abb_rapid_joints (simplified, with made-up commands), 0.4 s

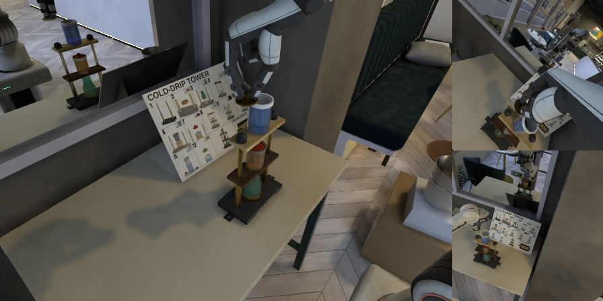R joints 20 -11 99 4 72 -60, 544 -70 398, 2 1 -100, 97 26 2, 2, tips 20 54 177, 35 80 179, 9 74 177, -14 61 79, -31 59 72. Torso joints 396. Base. Camera 221 393 689, 49 -60 -64, -76 -65 2
MoveAbsJ [19.6,-11.5,99.2,3.6,72.2,-60.2], v10, fine, tool0;
g_MoveTo 1.5;
Set_thumb [20.4,54.3,176.7];
Set_index [34.7,80.1,179.0];
Set_middle [8.6,74.2,176.5];
Set_ring [-14.1,61.4,79.1];
Set_little [-31.0,59.1,71.9];
Set_torso [395.7];
Set_base [0.0,0.0,0.0];

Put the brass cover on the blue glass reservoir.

MoveAbsJ [27.6,-7.2,95.4,6.0,76.2,-69.8], v200, fine, tool0;
g_MoveTo 0.0;
Set_thumb [24.5,61.8,174.6];
Set_index [32.6,72.0,176.7];
Set_middle [8.6,74.0,176.4];
Set_ring [-14.3,61.9,78.7];
Set_little [-30.4,59.1,71.9];
Set_base [-0.1,0.0,0.0];
